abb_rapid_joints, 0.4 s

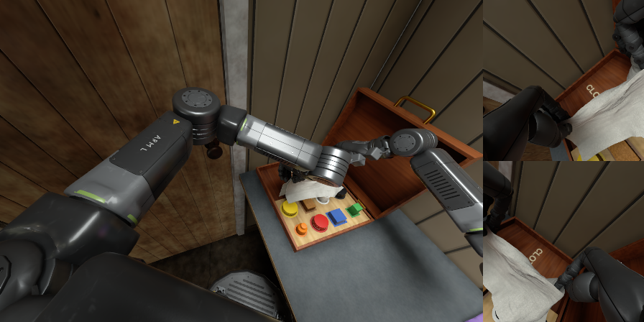R joints 57 40 -51 85 77 -66 -10, 550 -175 949, -8 11 -99, 72 69 2, 0, tips 7 58 117, 21 41 122, 5 73 125, -12 54 121, -27 57 110. L joints 90 2 -103 95 58 -99 125, 449 -39 951, 1 1 -100, -86 -52 -1, 0, tips 16 -39 123, 21 -52 126, 5 -53 124, -13 -47 122, -28 -49 110. Torso joints 339. Base. Head 18 48. Camera 74 22 1428, 62 21 -75, 31 -95 -1
T_ROB_R: MoveAbsJ [57.0,40.2,-50.5,84.5,76.9,-65.7,-10.2], vmax, fine, tool0;
T_ROB_R: g_MoveTo 0.0;
T_ROB_R: Set_thumb [7.1,57.5,117.4];
T_ROB_R: Set_index [20.6,40.7,122.0];
T_ROB_R: Set_middle [4.6,73.4,124.5];
T_ROB_R: Set_ring [-12.1,53.8,120.8];
T_ROB_R: Set_little [-27.1,57.5,109.7];
T_ROB_L: MoveAbsJ [90.4,2.1,-102.9,94.5,57.6,-98.9,125.0], vmax, fine, tool0;
T_ROB_L: g_MoveTo 0.0;
T_ROB_L: Set_thumb [15.9,-39.3,123.5];
T_ROB_L: Set_index [21.0,-52.4,126.3];
T_ROB_L: Set_middle [4.6,-53.1,123.6];
T_ROB_L: Set_ring [-12.7,-46.7,122.1];
T_ROB_L: Set_little [-27.8,-49.4,109.6];
Set_torso [338.6];
Set_base [0.0,0.0,0.0];
Set_head [18.1,48.1];

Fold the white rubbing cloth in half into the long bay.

T_ROB_R: MoveAbsJ [57.6,35.5,-51.9,77.8,75.3,-64.3,-12.7], vmax, fine, tool0;
T_ROB_R: Set_thumb [17.9,71.3,109.1];
T_ROB_R: Set_index [18.4,30.2,116.1];
T_ROB_R: Set_middle [4.5,68.2,123.2];
T_ROB_R: Set_ring [-12.1,52.6,120.0];
T_ROB_R: Set_little [-27.0,57.5,109.7];
T_ROB_L: MoveAbsJ [88.4,4.5,-104.3,92.3,55.2,-94.5,122.3], vmax, fine, tool0;
T_ROB_L: Set_thumb [18.8,-68.7,109.3];
T_ROB_L: Set_index [18.9,-29.4,116.0];
T_ROB_L: Set_middle [4.7,-48.5,121.4];
T_ROB_L: Set_ring [-12.6,-46.5,122.1];
T_ROB_L: Set_little [-27.7,-49.4,109.6];
Set_base [-0.1,0.0,0.0];
